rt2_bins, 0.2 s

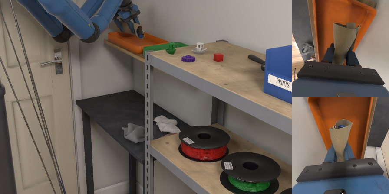R 648 120 455, 43 10 -90, -90 -4 -44, 25. L 646 232 446, 44 -17 -88, 90 4 44, 36. Base. Camera -367 -1725 899, 47 81 -36, 86 -50 0

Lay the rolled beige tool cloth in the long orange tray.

0 132 128 117 131 139 127 203 133 127 118 131 140 127 172 128 128 128
